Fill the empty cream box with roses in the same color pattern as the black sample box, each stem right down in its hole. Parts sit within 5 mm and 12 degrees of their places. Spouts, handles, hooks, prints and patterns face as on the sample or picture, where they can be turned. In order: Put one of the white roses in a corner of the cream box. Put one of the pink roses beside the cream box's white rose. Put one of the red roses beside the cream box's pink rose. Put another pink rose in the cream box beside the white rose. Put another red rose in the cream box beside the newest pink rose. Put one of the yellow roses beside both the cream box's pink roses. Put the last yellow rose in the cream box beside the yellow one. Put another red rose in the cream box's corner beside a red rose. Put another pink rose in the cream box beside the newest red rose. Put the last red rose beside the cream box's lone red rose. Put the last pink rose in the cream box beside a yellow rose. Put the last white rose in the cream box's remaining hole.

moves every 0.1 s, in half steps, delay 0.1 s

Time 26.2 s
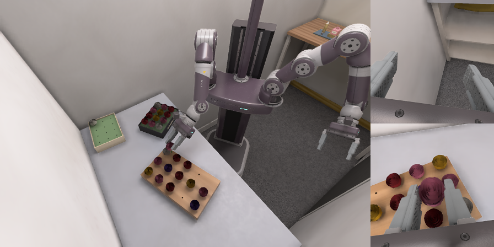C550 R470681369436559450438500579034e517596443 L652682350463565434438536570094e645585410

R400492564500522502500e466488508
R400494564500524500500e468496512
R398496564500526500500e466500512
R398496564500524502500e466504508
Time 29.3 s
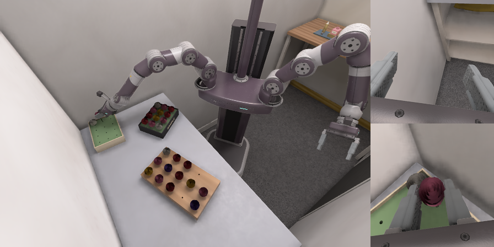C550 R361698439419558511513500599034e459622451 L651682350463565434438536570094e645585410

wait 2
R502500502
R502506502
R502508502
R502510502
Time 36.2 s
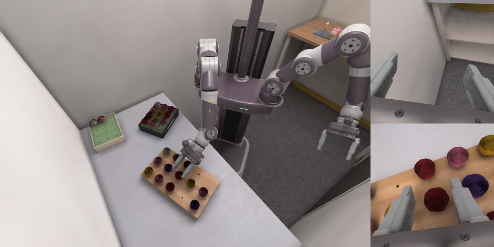C550 R482699343439559447434499576052e520613419 L651682350463565434438536570094e645585410

hold
hold
R498498502
R496498502
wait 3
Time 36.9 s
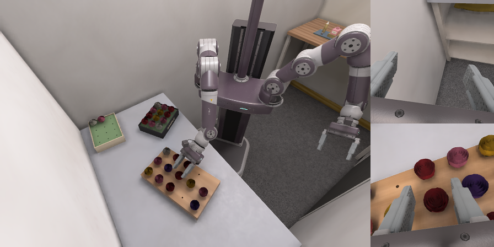C550 R482699343439559447434499575052e520613419 L651682350463565434438536570094e645585410

R500512504
R500524504498500500497
R498530502
R498532502500500500497
R498528504
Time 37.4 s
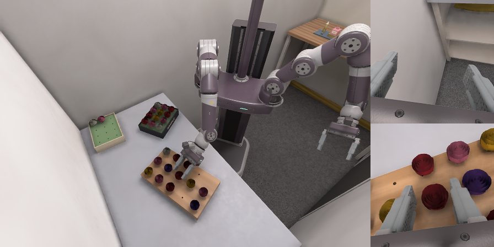C550 R482704343439558447434500576049e520616418 L651682350463565434438536570094e645585410

R500518504500500500497
R500506502
R500502502500500500497
hold
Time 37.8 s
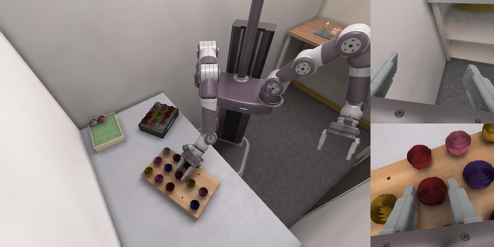C550 R482708343438558447435500576044e520620416 L651682350463565434438536570094e645585410

R500498502500500500497
hold
hold
R498482504500500500497
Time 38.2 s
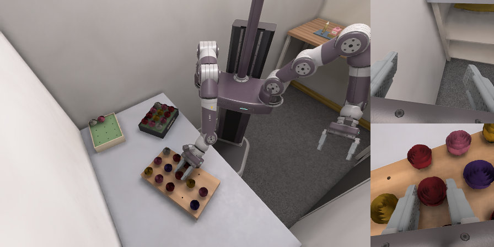C550 R482708343438558447435499576039e520620416 L651682350463565434438536570094e645585410

R498460504
R496438504
R492424508498502498497
R472422526500504498500
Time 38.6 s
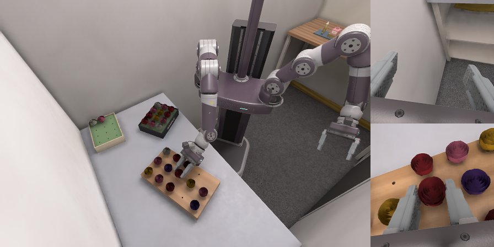C550 R482701343438558447434499576037e520614419 L651682350463565434438536570094e645585410

R450426544500506500500
R432442560500510500500
R424460570500514500497
R420474574500516500500
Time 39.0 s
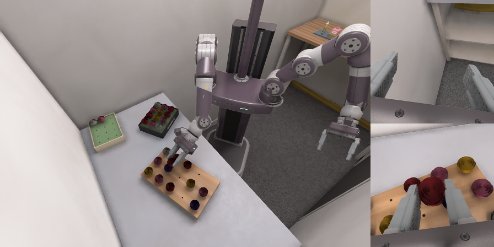C550 R473686351437559449438500578036e516602428 L651682350463565434438536570094e645585410

R418480576500516502500
R416486576500518502500
R416490578502520500500
R416492578502522500500
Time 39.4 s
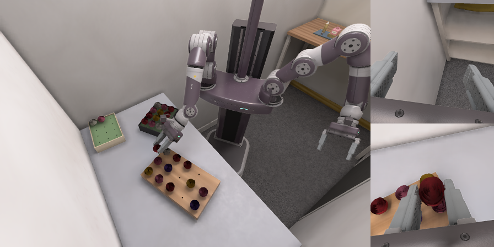C550 R456681367431558456447500585034e510597438 L652682350463565434438536570094e645585410

R416492578500522500500
R416494578500522500500
R416498578500524500500
R416498578500524502500
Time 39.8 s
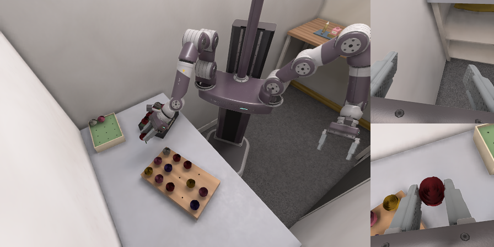C550 R438680383426559467460500592034e505595444 L651682350463565434438536570094e645585410

R416498576500524502500
R416500576500524500500
R418502578500524500500
R418502578500522500500
